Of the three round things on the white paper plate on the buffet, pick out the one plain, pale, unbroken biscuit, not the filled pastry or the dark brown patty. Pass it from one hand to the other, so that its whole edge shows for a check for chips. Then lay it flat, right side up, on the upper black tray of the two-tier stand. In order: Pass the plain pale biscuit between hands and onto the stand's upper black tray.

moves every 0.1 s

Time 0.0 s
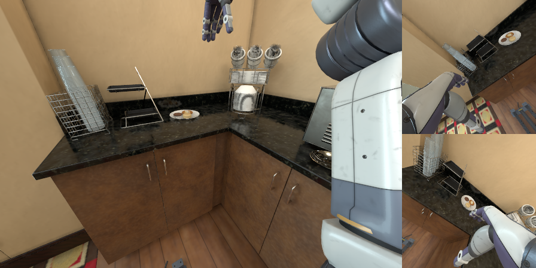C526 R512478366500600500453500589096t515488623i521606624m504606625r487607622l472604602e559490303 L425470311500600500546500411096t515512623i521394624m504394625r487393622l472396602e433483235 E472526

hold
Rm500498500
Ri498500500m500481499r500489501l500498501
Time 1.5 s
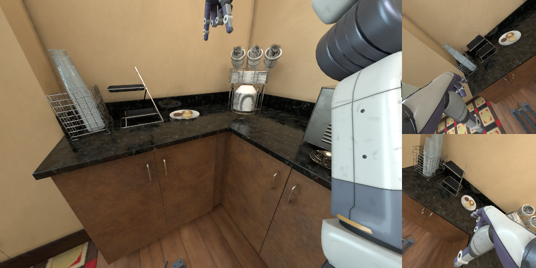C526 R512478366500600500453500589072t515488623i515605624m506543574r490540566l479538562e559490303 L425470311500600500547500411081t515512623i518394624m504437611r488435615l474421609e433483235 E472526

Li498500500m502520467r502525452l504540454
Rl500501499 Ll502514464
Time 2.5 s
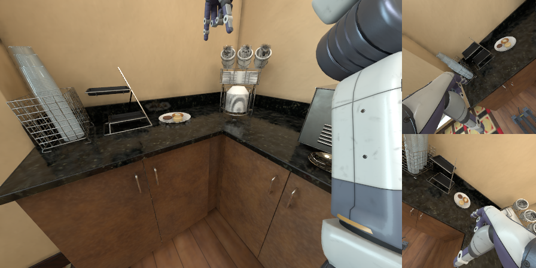C526 R512478366500600500453500589072t515488623i515605624m506543574r490540566l478539560e559490302 L425470311500600500547500411072t515512623i516395624m506457574r490460566l479462561e434483232 E472526

Ll500499499 B559506452
B561509450
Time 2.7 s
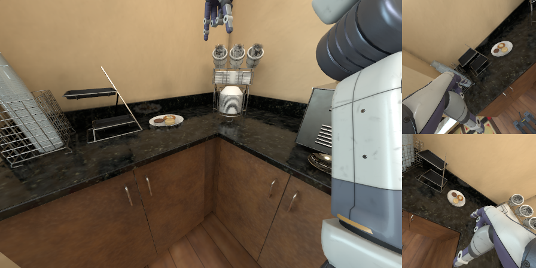C526 R512478366500600500454500589072t515488623i515605624m506543574r490540566l478539560e559490302 L425470311500600500547500411072t515512623i516395624m506457574r490460566l478461560e434483231 E472526

B562510450
B561512450
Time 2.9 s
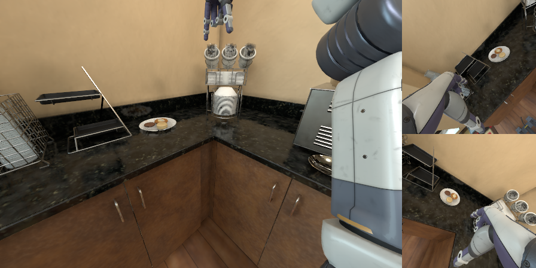C526 R512478366500600500453500589072t515488623i515605624m506543574r490540566l478539560e560490302 L425470311500600500547500411072t515512623i516395624m506457574r490460566l478461560e435483231 E472526

B556515453
B549515458
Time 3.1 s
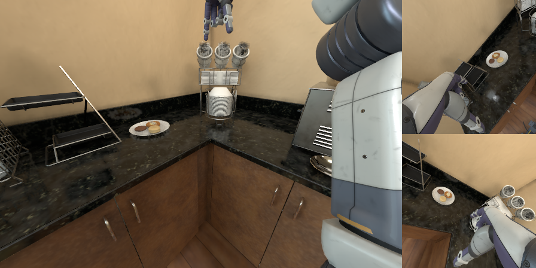C526 R512478366500600500454500589072t515488623i515605624m506543574r490540566l478539560e560490301 L425470311500600499546499411072t515512623i516395624m506457574r490460566l478461560e435483232 E472526

B541513465
B531511473
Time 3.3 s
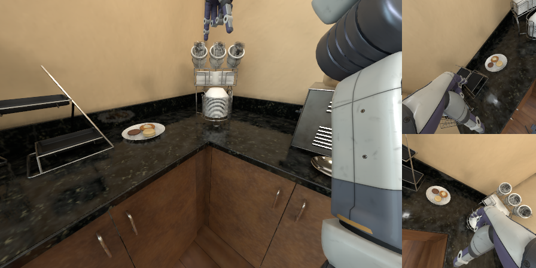C526 R512478366500600500453500589072t515488623i515605624m506543574r490540566l478539560e560490302 L425470311500600499547499411072t515512623i516395624m506457574r490460566l478461560e435483233 E472526

B521508481
B510504491
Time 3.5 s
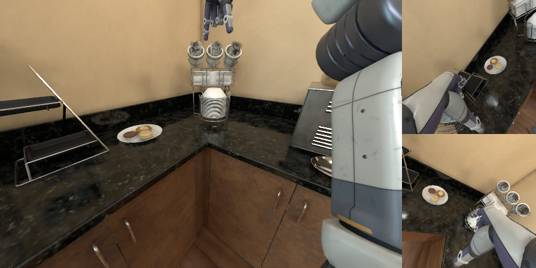C526 R512478366500600500453500589072t515488623i515605624m506543574r490540566l478539560e559490302 L425470311500600499546499411072t515512623i516395624m506457574r490460566l478461560e434483234 E472526

hold
hold
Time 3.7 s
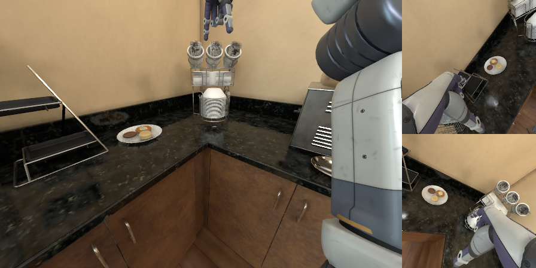C526 R512478366500600500453500589072t515488623i515605624m506543574r490540566l478539560e559490303 L425470311500600499546499411072t515512623i516395624m506457574r490460566l478461560e433483235 E472526

hold
hold
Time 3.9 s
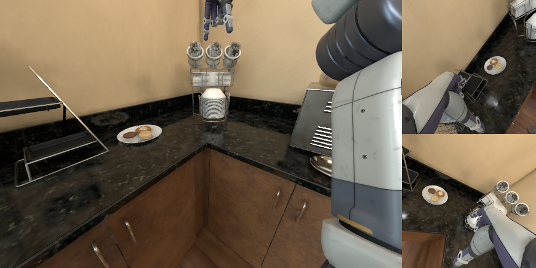C526 R512478366500600500453500589072t515488623i515605624m506543574r490540566l478539560e559490303 L425470311500600500546500411072t515512623i516395624m506457574r490460566l478461560e433483236 E472526

hold
hold
